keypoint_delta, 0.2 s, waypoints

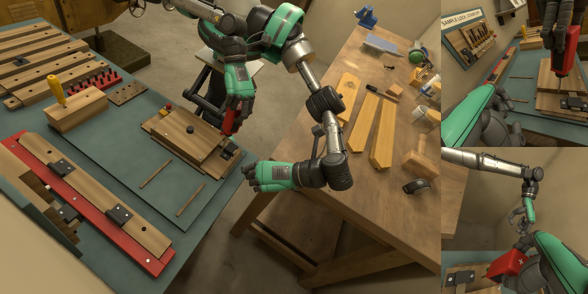R 142 442 497, 0 100 -3, 40 -2 -92, 36, tips 18 21 125, 22 72 125, 5 72 126, -10 43 56, -22 41 51. L 216 526 341, -4 93 36, 100 3 3, 12, tips 18 -28 107, 18 -66 108, 7 -44 74, -10 -40 66, -21 -39 59. Base. Camera 1515, 16 77 62, 98 -21 0

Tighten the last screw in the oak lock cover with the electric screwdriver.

R454494478513499489479500512t498529491i500485496m500484494r500499500l500500500 L501500501502500499493500498t500500501i500501501m500500500r500500500l500500499 B500500500
